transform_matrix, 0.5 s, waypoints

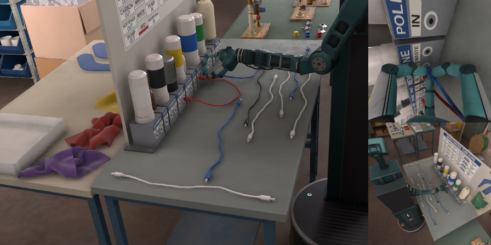R -4 -618 41, 27 -82 -51, 37 58 -73, 12, tips 0 -15 135, 12 7 134, -12 7 134. Base. Camera 1656 18 850, -79 -36 -50, -35 93 -12
matrix: -0.892 0.366 0.266 -0.004 -0.008 0.575 -0.818 -0.618 -0.453 -0.731 -0.510 0.041; gripper: 0.012; thumb: 0.000 -0.015 0.135; index: 0.012 0.007 0.134; middle: -0.012 0.007 0.134
base: 0.000 0.000 0.000

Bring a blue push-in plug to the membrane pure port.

matrix: -0.890 0.375 0.259 -0.003 -0.016 0.542 -0.840 -0.613 -0.456 -0.752 -0.476 0.043; gripper: 0.000; thumb: 0.000 -0.021 0.138; index: -0.002 -0.001 0.119; middle: 0.001 -0.001 0.120
